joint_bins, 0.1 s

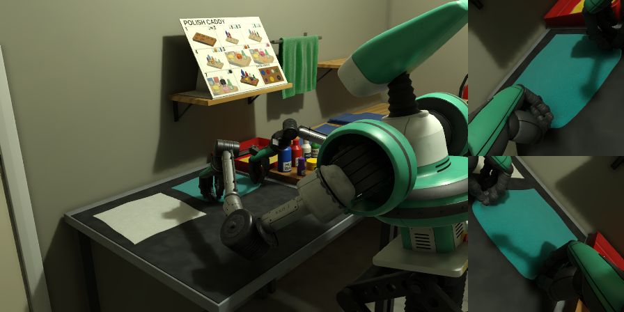R joints 61 31 -44 98 38 -77 26, 621 -105 819, 2 0 -100, 95 30 2, 0, tips 17 44 122, 22 59 125, 5 58 125, -13 54 122, -28 56 110. L joints 60 26 -40 95 36 -78 21, 627 92 818, 1 -1 -100, -94 34 -1, 0, tips 16 -51 119, 21 -56 124, 4 -55 124, -13 -53 122, -28 -56 109. Torso joints 160. Base. Camera -302 976 1365, 66 -69 -30, -73 -69 -3

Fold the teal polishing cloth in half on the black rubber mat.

129 128 128 128 127 127 129 0 128 128 128 128 128 128 128 128 128 128 128 128 128 128 128 129 128 128 128 128 127 128 0 128 128 128 128 128 128 128 128 128 128 128 128 128 128 128 128 128 128 128
